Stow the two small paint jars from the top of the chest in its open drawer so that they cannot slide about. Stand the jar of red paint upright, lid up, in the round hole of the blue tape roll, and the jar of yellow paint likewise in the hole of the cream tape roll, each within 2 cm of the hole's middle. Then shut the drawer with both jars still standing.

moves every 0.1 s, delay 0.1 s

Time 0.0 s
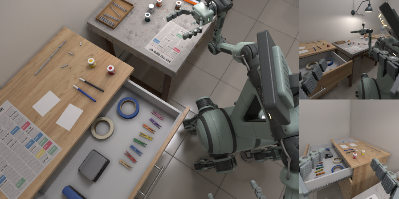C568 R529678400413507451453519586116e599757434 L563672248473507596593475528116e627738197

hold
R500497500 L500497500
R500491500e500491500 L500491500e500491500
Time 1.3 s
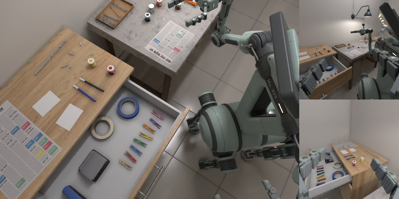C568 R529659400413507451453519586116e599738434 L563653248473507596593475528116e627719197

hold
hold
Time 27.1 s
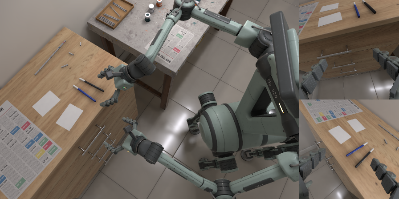C568 R453700339424564488485500599116e538672421 L465728303432558546556500583116e575730242

done
